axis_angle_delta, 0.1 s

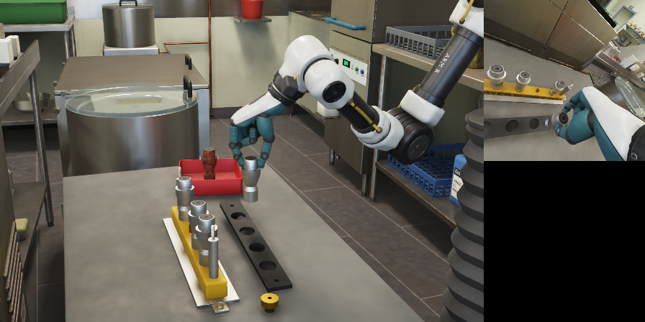R 457 -382 164, 0 1 -100, 64 -77 -1, 12, tips 15 27 125, 15 64 126, 6 45 63, -10 42 56, -22 41 51. Base. Camera 1088 447 538, -56 -76 -34, -81 59 0

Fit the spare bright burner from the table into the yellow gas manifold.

position: 5.1 -0.9 1.3; rotation: -0.05 -0.07 1.00 4.5; gripper: 0.0; thumb: 0.2 1.8 -0.5; index: 0.3 -1.7 -0.6; middle: 0.0 0.0 0.0; ring: 0.0 0.0 0.0; little: 0.0 0.0 0.0
base: 0.0 0.0 0.0
